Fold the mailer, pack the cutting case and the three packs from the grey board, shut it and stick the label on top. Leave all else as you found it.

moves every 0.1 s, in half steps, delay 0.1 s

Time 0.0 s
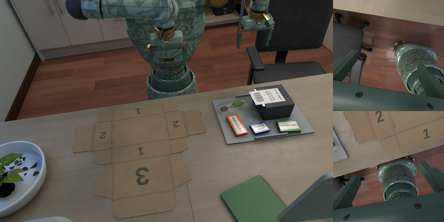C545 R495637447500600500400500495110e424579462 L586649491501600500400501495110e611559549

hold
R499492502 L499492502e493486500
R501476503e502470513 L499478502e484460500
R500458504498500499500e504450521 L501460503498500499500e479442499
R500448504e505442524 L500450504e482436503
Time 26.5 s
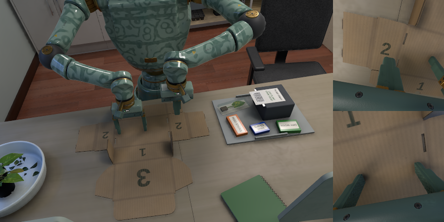C545 R455688412502598482401500490094e388619448 L502669417497600498401497489000e568602447

L536538587
L530542575502500498500
L524546564503500496500
L516550544
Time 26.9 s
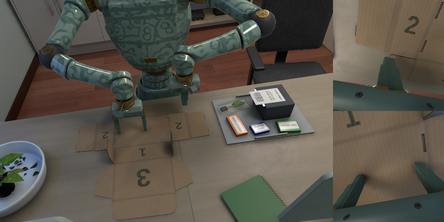C545 R455688412502598482401500490094e388619448 L509677435499600499401499489000e578605454

L511550529
L505544517
L501534506
L500520500
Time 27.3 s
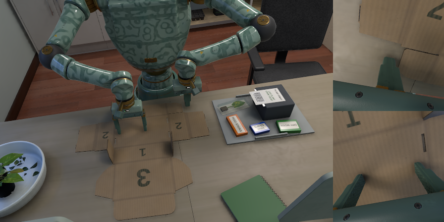C545 R455688412502598482401500490094e388619448 L512687443500600500401500489000e579611457

hold
L500506498
hold
L498506498
R502526500 L483506493
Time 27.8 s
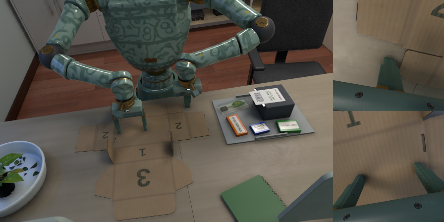C545 R455688412502598482401500490094e388619448 L512689443500600499401500489000e579612457

R504526501502502500500 L470504488502502500500
L472492488501502506500
L484480491499500514500
L487468493498500518500
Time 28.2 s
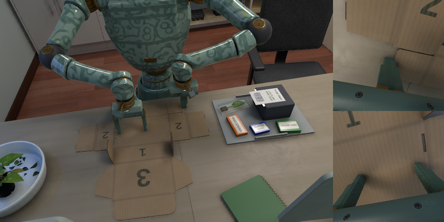C545 R455688412502598483401500490094e388619447 L508688442499600500401499490000e576613455

L479464492496500518500
L471462492497500514500
L459464492
L439468490500500500500
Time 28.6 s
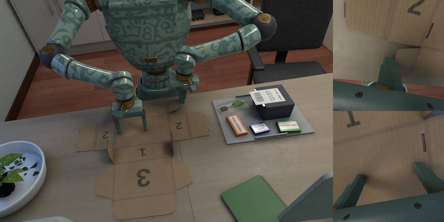C545 R455688412502598482401500490094e388619448 L505680442490599499401490490000e580610457

L423478489501500496500
L423494489502500492500
L434504491500500492500
L442522493
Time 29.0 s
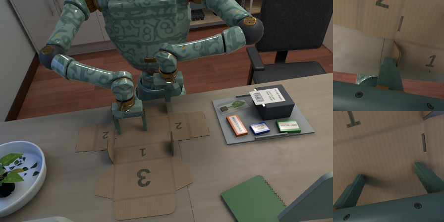C545 R455688412502598483401500490094e388618447 L490676440494600500401494490000e566607447

L451536492
L465546493
L476546495
L489536496
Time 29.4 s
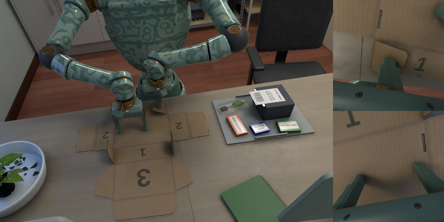C545 R455688412502598483401500490094e388619447 L480684439496600499401496490000e554611444

L496524497
hold
L502506498
L508478500
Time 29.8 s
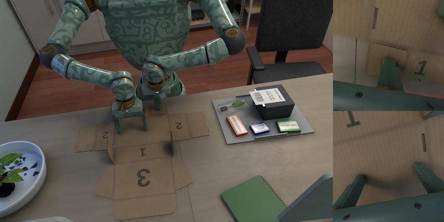C545 R455688412502598482401500490094e388619447 L479687439495600499401495490000e552614444

L516444501498500498500
L523420507497500495500
L527416516
L533434537498500498500
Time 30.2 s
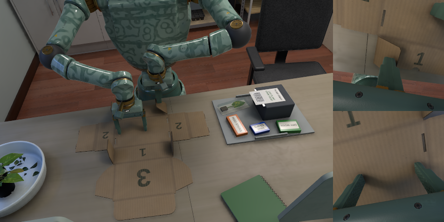C545 R455688412502598482401500490094e388619447 L483675440497600497401497490000e555607443

L533464558497500495500
L524506562497500495500e506500501
L512542551499500496500e496532501
L506560530498500498500
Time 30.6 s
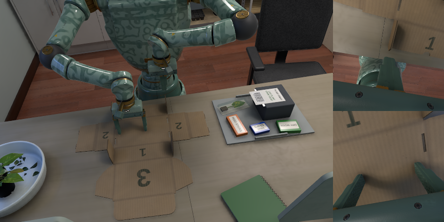C545 R455688412502598482401500490094e388619447 L488670452499600495400498490000e559600443

L504562513498500498500
L502558502
L501546496500500498500
L503516486
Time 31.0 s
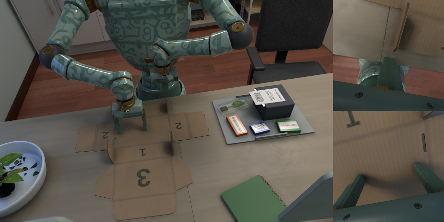C545 R455688412502598483401500490094e388619447 L489683455501600494400500490000e557609444

L503484474
L502466468
L503460466
L504462460
